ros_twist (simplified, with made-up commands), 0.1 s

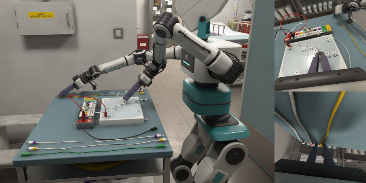R 837 -332 20, 84 -5 -53, 6 100 0, 23. L 444 -84 66, 67 -8 -74, -12 -99 -1, 13. Base. Camera 530 1158 523, -11 -94 -32, -99 12 -2

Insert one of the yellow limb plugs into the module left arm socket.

right_twist: {linear: {x: 0.000, y: 0.000, z: 0.000}, angular: {x: 0.00, y: 0.00, z: 0.00}}
right_gripper: {position: 0.000}
left_twist: {linear: {x: 0.000, y: 0.007, z: -0.041}, angular: {x: 0.00, y: 0.00, z: 0.00}}
left_gripper: {position: 0.000}
cmd_vel: {linear: {x: 0.000, y: 0.000}, angular: {z: 0.00}}
